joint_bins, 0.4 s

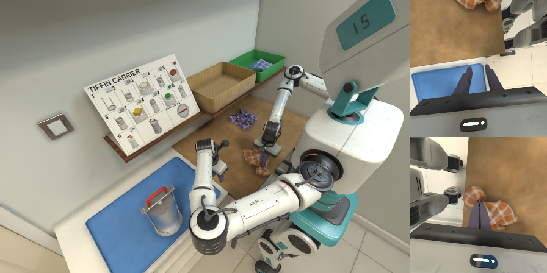R joints 97 9 -119 117 -97 63 17, 297 -16 60, 0 0 -100, 100 0 0, 2. L joints 98 73 -105 120 -81 73 -45, 377 264 155, 0 -25 -97, -100 0 0, 40. Torso joints 389. Base. Camera 30 641 900, 54 -49 -69, -70 -71 -5

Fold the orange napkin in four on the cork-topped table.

123 124 125 123 123 126 129 0 128 128 128 128 128 128 128 79 128 128 128 128
